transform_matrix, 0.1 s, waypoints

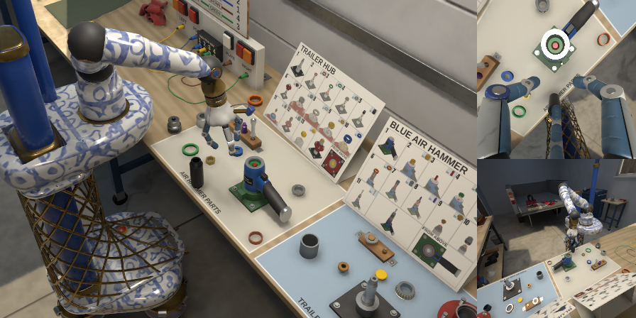R 286 -354 193, 11 -18 -98, -97 -23 -7, 60, tips 0 -38 146, 33 19 146, -33 19 146. Base. Camera -378 -1334 1231, 43 60 -68, 81 -58 0
matrix: 0.212 -0.971 0.109 0.286 -0.957 -0.229 -0.177 -0.354 0.197 -0.067 -0.978 0.193; gripper: 0.060; thumb: 0.000 -0.038 0.146; index: 0.033 0.019 0.146; middle: -0.033 0.019 0.146
base: 0.000 0.000 0.000

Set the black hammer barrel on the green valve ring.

matrix: 0.000 -1.000 0.009 0.219 -1.000 0.000 -0.012 -0.284 0.012 -0.009 -1.000 0.159; gripper: 0.061
